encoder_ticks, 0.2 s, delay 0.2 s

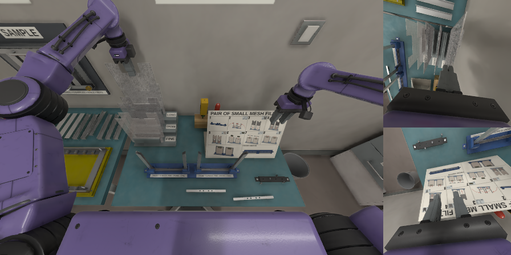R joints 157 56 17 106 -37 -87 49, 471 -375 1011, 0 0 -100, 0 100 0, 31. L joints 110 27 79 46 -36 -120 -30, 661 273 1116, 8 -1 -100, 100 0 8, 1. Torso joints 744. Base. Head 0 55. Camera 123 1 1449, 57 0 -82, 0 -100 0
3833,2681,2238,3255,1632,1063,2605,31,3305,2354,2951,2570,1637,679,1703,1,744,0,0,2048,2049,2673

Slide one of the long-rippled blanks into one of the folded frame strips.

3835,2682,2237,3256,1632,1062,2605,31,3419,2308,2929,2573,1807,534,1849,0,744,0,0,2048,2048,2673
